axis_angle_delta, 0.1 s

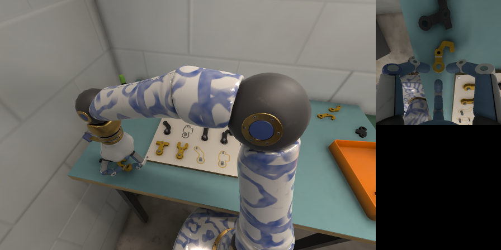R 291 343 1019, 0 0 -100, 70 -72 0, 36, tips 0 -26 132, 22 13 132, -22 13 133. Base. Camera 19 151 1510, 67 0 -74, -1 -100 0

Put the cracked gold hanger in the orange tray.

position: 0.1 0.0 -0.2; rotation: 0.67 0.11 -0.73 0.1; gripper: 3.5; thumb: 0.0 0.0 0.0; index: 0.0 -0.1 0.0; middle: 0.0 0.0 0.0
base: 0.0 0.0 0.0
